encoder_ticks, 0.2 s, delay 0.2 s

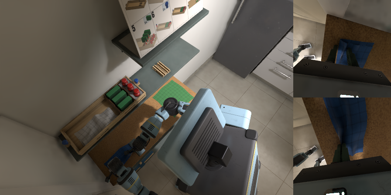R joints 101 5 -93 81 -118 72 9, 523 69 739, 20 15 -97, 93 -34 14, 2. L joints 64 10 -19 86 10 -111 -93, 577 239 735, 11 14 -98, 94 -33 6, 30. Torso joints 366. Base. Camera 320 178 1978, 22 -38 -90, -90 -43 -4
3198,2108,992,2971,706,2865,2152,2,2771,2158,1831,3024,2157,785,986,30,366,0,0,2048

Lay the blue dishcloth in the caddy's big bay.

3198,2108,992,2969,706,2864,2151,3,2780,2154,1828,3004,2155,793,985,12,366,0,0,2048
